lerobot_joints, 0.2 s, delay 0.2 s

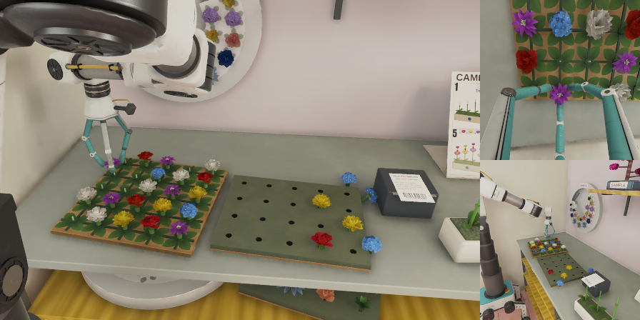R joints 63 2 -86 66 64 -82 -79, 601 93 54, -1 0 -100, -80 60 1, 41, tips 0 -27 200, 24 13 199, -23 13 199. Torso joints 460. Base. Camera -250 -329 604, 85 7 -52, 9 -100 1
{"j1.pos": 62.6, "j2.pos": 1.8, "j3.pos": -85.7, "j4.pos": 65.5, "j5.pos": 63.6, "j6.pos": -81.8, "j7.pos": -78.7, "grip.pos": 24, "thumb_x.pos": 0.0, "thumb_y.pos": -27.3, "thumb_z.pos": 199.5, "index_x.pos": 23.6, "index_y.pos": 13.3, "index_z.pos": 199.3, "middle_x.pos": -23.0, "middle_y.pos": 13.5, "middle_z.pos": 199.5, "t1.pos": 459.5, "forward.pos": 0.0, "left.pos": 0.0, "turn_left.pos": 0.0}

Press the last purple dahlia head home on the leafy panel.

{"j1.pos": 62.1, "j2.pos": 1.6, "j3.pos": -86.0, "j4.pos": 64.8, "j5.pos": 63.1, "j6.pos": -81.0, "j7.pos": -79.0, "grip.pos": 23, "thumb_x.pos": 0.0, "thumb_y.pos": -27.1, "thumb_z.pos": 198.8, "index_x.pos": 23.7, "index_y.pos": 13.3, "index_z.pos": 199.4, "middle_x.pos": -23.4, "middle_y.pos": 13.8, "middle_z.pos": 199.5, "t1.pos": 459.6, "forward.pos": 0.0, "left.pos": 0.1, "turn_left.pos": 0.0}
